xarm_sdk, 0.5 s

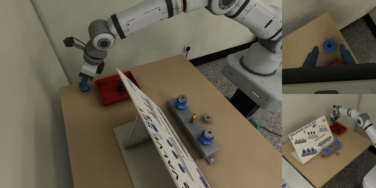R 856 -191 55, 41 -22 -89, -47 -88 0, 52. Base. Camera 854 316 514, -28 -58 -76, -90 43 1
arm.set_servo_cartesian([856.2, -191.3, 55.3, 179.7, -27.6, -27.6])
arm.set_gripper_position(399)
base.move(0.0, 0.0, 0.0)

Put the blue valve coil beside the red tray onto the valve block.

arm.set_servo_cartesian([869.9, -199.3, 19.2, 179.7, -27.7, -27.7])
base.move(-0.1, 0.0, 0.0)
